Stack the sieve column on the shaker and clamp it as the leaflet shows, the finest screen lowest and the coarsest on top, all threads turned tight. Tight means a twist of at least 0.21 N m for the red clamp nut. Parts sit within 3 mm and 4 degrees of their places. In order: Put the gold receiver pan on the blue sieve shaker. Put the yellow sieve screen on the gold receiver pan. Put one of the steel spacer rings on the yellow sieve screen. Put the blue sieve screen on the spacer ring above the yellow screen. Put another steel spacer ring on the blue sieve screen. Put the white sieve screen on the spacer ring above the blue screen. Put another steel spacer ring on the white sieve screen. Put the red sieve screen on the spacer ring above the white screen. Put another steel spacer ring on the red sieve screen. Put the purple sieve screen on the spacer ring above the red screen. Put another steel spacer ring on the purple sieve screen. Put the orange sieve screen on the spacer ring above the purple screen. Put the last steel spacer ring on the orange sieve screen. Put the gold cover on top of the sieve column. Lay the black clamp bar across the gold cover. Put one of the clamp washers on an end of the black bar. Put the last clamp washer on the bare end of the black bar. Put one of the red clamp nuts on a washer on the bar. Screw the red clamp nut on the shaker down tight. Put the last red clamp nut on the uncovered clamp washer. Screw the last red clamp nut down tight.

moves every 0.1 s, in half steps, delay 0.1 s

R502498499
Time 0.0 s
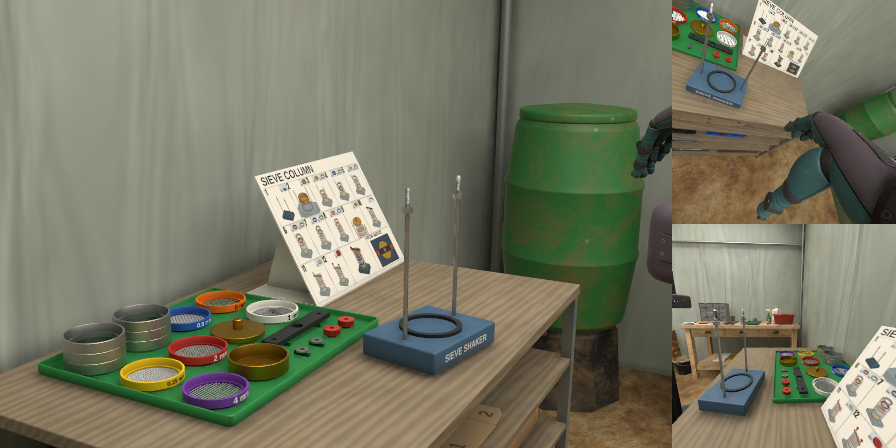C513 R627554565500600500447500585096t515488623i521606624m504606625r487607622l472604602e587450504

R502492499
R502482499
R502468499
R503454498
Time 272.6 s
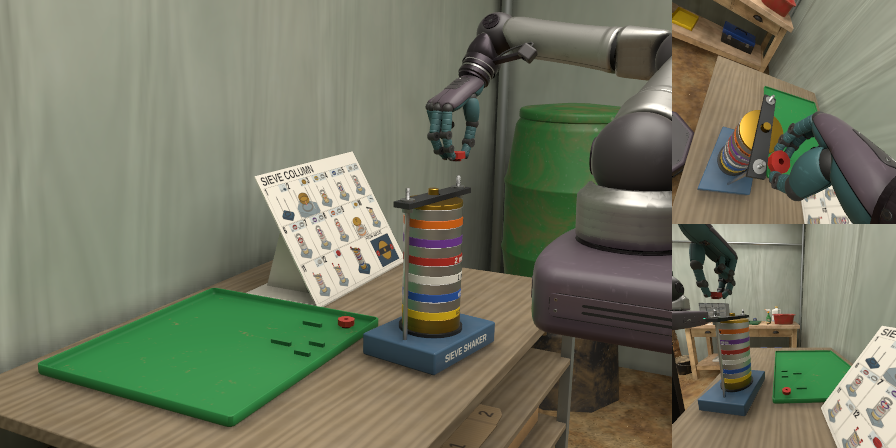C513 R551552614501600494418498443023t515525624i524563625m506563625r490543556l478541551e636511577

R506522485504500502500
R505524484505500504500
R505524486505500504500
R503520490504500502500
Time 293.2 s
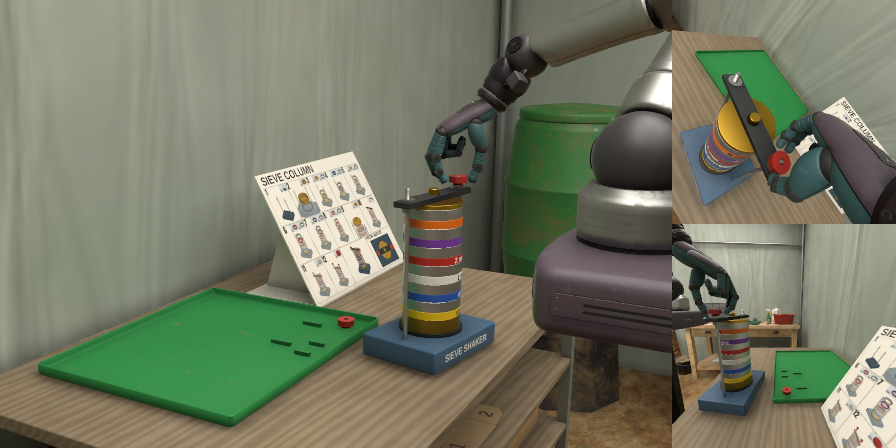C513 R552562611500600500401500488036t515521624i523572626m506573625r490540566l478539560e640490561

R499502498500394500500
R499502498499426498500t500505500i500494500m500495500
R498502497499456498500t500499500i500494500m500495500
R499502496i500499500m500495500
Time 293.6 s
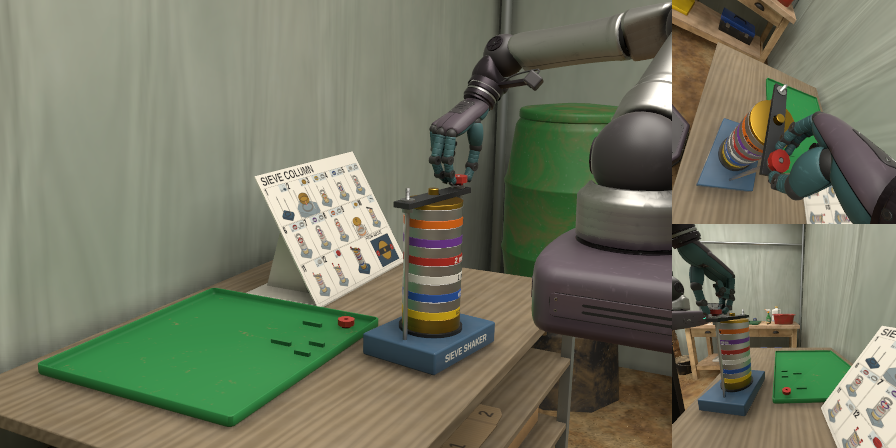C513 R552562612499600500422499437027t515525625i523566626m506567625r490540566l478539560e634499572

Rm500495500
R500500497502512499500t500502500i500497499m499500500
R500500497502534499500t500508499i500493499m500498499r500500499l501500499e523486478
R502500499500568500500t501514497i499491498m500495498r500500497l501500497
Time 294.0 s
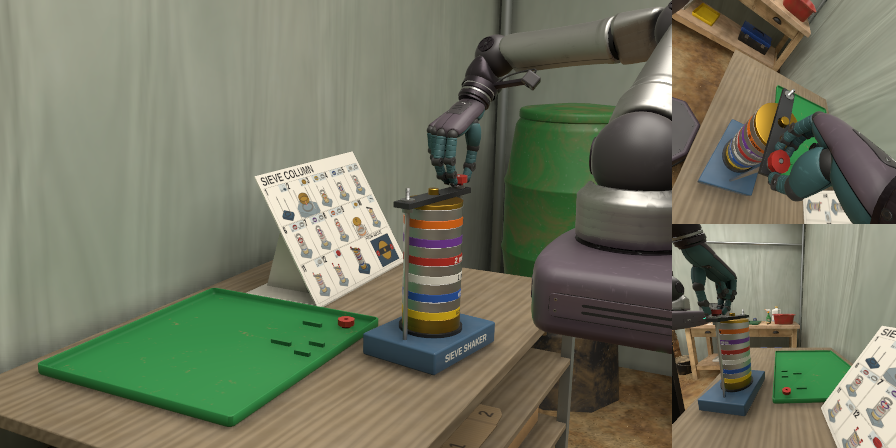C513 R552562612500600500425499434026t515523625i524565626m506564626r490540566l478539560e633499572

R500498497500598500500m500494498
R502498496500622500500t503514497i499491498m500493498r500500497l501500497
R502498496500632500500t503515496i499490497m500493497r500500497l501501497
R502500496501638502500t503517496i498489497m500492497
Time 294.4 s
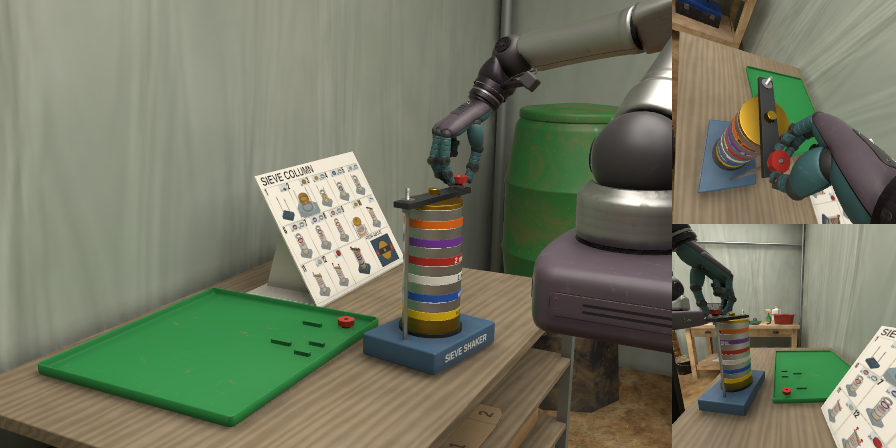C513 R552563612501600500402501482023t514525624i524563626m506563625r490540562l479539556e640487559

R501500494501640502500t504519495r500500497l500500498
R501500494501632502500t505519495l500500498
R501500494500622500500r500501497
R501500494500610500500t506519495l500501498e328398403
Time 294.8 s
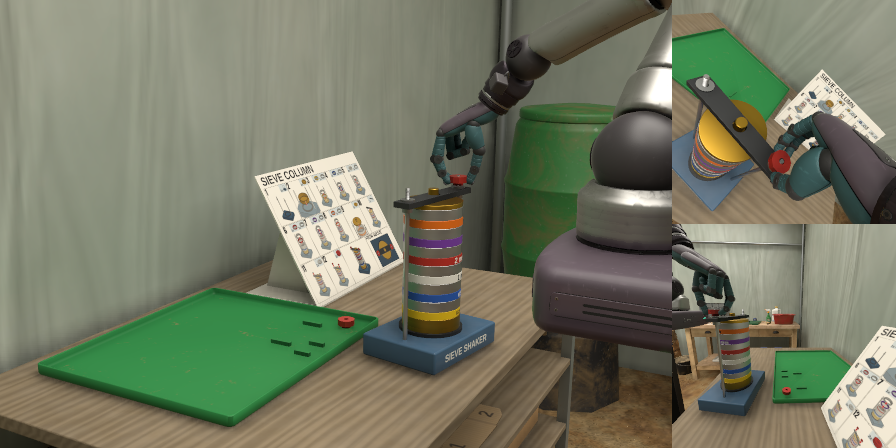C513 R552563612500600499411501546023t513525624i524563626m507563625r490540559l479539553e630470545

R501498494503594500500e345428419
R500498493503576500500t507518495i498489496r500501499l500501499
R500498493503564500500
R498498494500558500500
